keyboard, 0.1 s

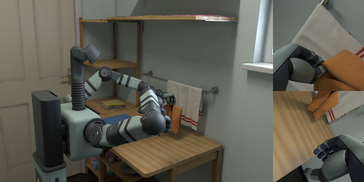R 135 539 1254, 0 100 -2, 55 1 84, 34, tips 13 16 104, 18 62 105, 3 63 105, -10 63 102. L 233 501 1605, 40 87 29, -71 49 -50, 0, tips 15 -41 101, 19 -51 106, 5 -47 105, -11 -42 102. Base. Camera 726, 0 25 97, 100 -1 0

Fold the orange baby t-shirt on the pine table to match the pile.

R> d1 s1 L> d6 f4 s3
